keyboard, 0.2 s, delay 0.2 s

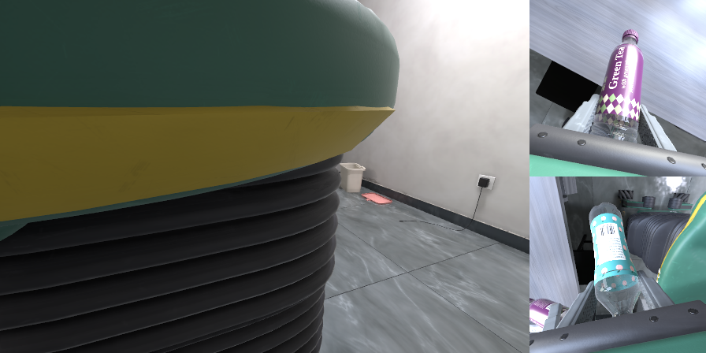R -570 -179 262, 19 94 -28, 83 -1 55, 62. L -638 -126 78, -18 98 -9, -57 -3 82, 58. Base. Camera 822, -1 28 96, 100 2 0

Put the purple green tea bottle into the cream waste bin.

R> x9 L> d39 r13 s18 i2 q1 l4 x10
